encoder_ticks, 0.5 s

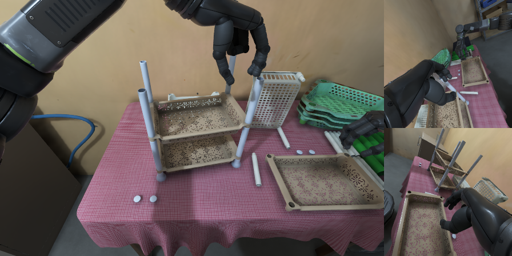R joints 80 75 -56 69 132 -91 -64, 475 -445 173, -4 31 -95, 42 87 26, 34, tips 15 23 124, 24 71 125, 6 72 125, -10 40 66, -21 39 59. L joints 115 16 -64 81 108 -71 3, 476 -96 381, -7 -26 -96, -32 92 -22, 35, tips 15 -22 124, 24 -71 125, 6 -72 125, -10 -40 66, -21 -39 60. Torso joints 176. Base. Head 0 31. Camera 171 -3 514, 75 0 -66, 0 -100 0
2958,2899,1413,2831,3550,1011,1316,34,15,23,124,24,71,125,6,72,125,-10,40,66,-21,39,59,3354,2228,1315,2968,3276,1245,2086,35,15,-22,124,24,-71,125,6,-72,125,-10,-40,66,-21,-39,60,176,0,0,2048,2049,2406

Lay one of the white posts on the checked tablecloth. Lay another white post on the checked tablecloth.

2965,2860,1407,2913,3622,1160,1724,34,15,22,124,24,71,125,6,72,125,-10,40,67,-22,39,60,3284,2453,1404,2973,3424,1195,2210,35,15,-23,125,24,-72,125,6,-72,125,-10,-40,66,-21,-39,60,176,0,0,2048,2049,2406
